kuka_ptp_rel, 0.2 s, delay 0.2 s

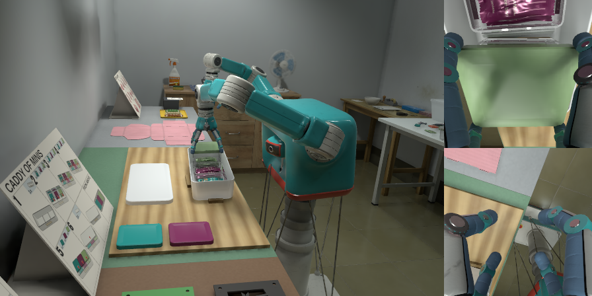R joints 105 111 -73 117 117 -104 -122, 332 -442 993, 1 0 -100, -90 43 0, 64, tips 0 -39 123, 38 0 123, 0 38 123, -39 0 123. L joints 122 21 -89 84 -58 77 122, 390 -71 898, -7 -4 -100, 76 64 -8, 126, tips 0 78 120, 77 0 120, 0 -78 120, -78 0 120. Torso joints 284. Base. Camera 569 1295 1323, -17 -94 -30, -99 16 5

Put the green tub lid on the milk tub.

R: GRIP(64.2)
L: PTP_REL {A1 -0.36, A2 -0.06, A3 -0.31, A4 0.42, A5 -0.39, A6 -0.57, A7 0.22}
